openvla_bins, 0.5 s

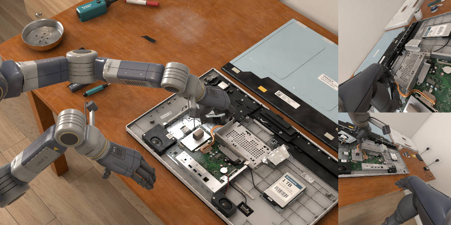R -104 163 1443, 3 66 75, 100 3 -7, 96, tips 15 -12 123, 21 106 124, 4 106 125, -13 107 122, -28 104 102. L 140 25 1666, 5 62 78, -98 20 -9, 11, tips 18 -28 106, 18 -65 108, 6 -44 72, -10 -40 62, -21 -40 57. Camera 1363, -3 -65 -76

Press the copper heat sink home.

128 128 128 128 128 128 255 128 128 128 128 128 128 128 128 128 128 128 128 128 128 128 101 161 100 121 126 129 31 128 128 128 128 128 128 128 128 129 128 128 130 128 128 128
